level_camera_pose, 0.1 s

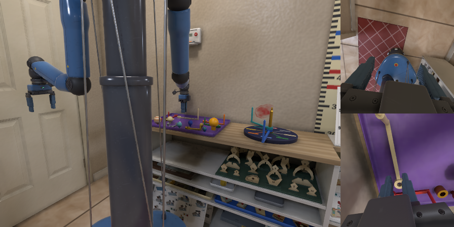R 100 276 1369, 0 100 0, -45 0 -90, 22. L -672 174 970, -3 100 2, 52 0 86, 94. Base. Camera 339, 0 21 98, 100 1 0
R525569592500600500455500410022 L332544492497600502552500586094 B500500500

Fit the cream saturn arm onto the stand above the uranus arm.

R525569592500600500455500411022
